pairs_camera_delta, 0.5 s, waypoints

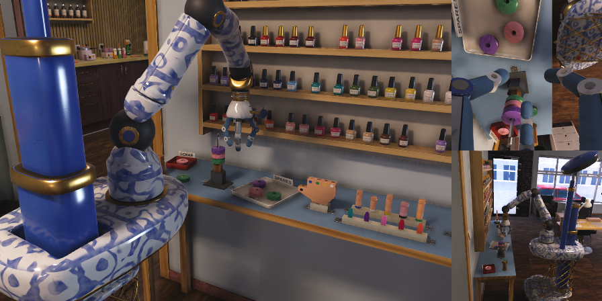R 45 -22 1304, -1 96 29, -92 11 -38, 54, tips 0 -35 147, 30 17 147, -30 17 147. Base. Camera 563, 0 -95 -31

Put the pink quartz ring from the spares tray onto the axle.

position x=+51 y=+96 z=+27 rotation rx=+0.3 ry=-0.5 rz=-0.8 grip=-1 thumb thumb_x=+0 thumb_y=+1 thumb_z=+0 index index_x=+0 index_y=+0 index_z=+0 middle middle_x=+0 middle_y=-1 middle_z=+0 | base forward=+0 left=+0 turn_left=+0.0
